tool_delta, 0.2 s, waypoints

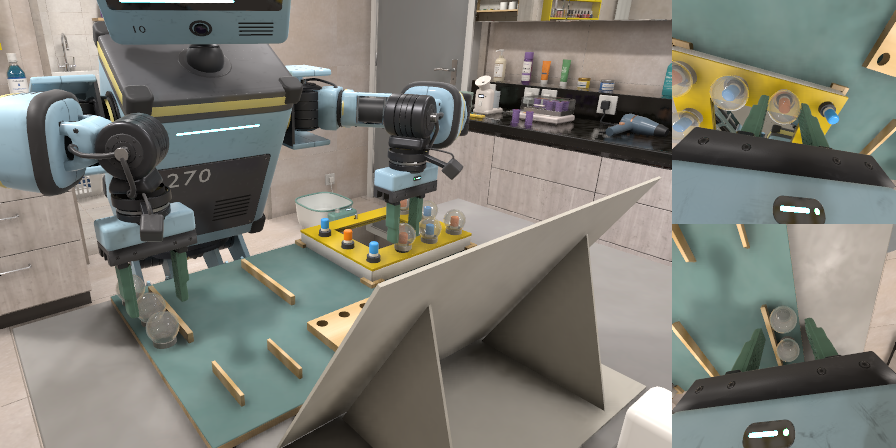R -240 339 588, 0 100 0, -77 0 -63, 57. L 121 343 831, -1 100 0, -78 0 -63, 42. Base. Camera 420, 0 37 93, 100 0 0

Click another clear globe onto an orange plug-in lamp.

R500500500 L500500510500501500489
